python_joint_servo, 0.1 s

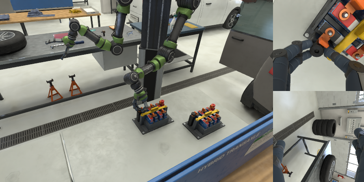R joints 61 5 126 0 -109 -1, 337 -672 388, 44 -76 -47, 24 -41 88, 126, tips 0 -75 146, 12 74 147, -12 74 147. L joints -34 22 66 -38 -99 -76, 531 -1 124, 0 0 -100, 30 95 0, 20, tips 0 18 146, 12 -19 147, -12 -19 147. Torso joints 841. Base. Camera 1379 120 911, -79 -14 -60, -19 98 3
right.servo_j([1.058, 0.083, 2.197, 0.002, -1.898, -0.012])
right.gripper.move(0.126)
right.move_thumb(0.000, -0.075, 0.146)
right.move_index(0.012, 0.074, 0.147)
right.move_middle(-0.012, 0.074, 0.147)
left.servo_j([-0.592, 0.383, 1.147, -0.670, -1.722, -1.320])
left.gripper.move(0.020)
left.move_thumb(0.000, 0.018, 0.146)
left.move_index(0.012, -0.019, 0.147)
left.move_middle(-0.012, -0.019, 0.147)
torso.move(0.841)
base.move(0.000, 0.000, 0.000)

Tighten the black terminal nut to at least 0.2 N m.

left.servo_j([-0.593, 0.382, 1.148, -0.671, -1.721, -1.324])
left.gripper.move(0.000)
left.move_thumb(0.000, -0.012, 0.128)
left.move_index(0.012, 0.008, 0.134)
left.move_middle(-0.012, 0.008, 0.134)
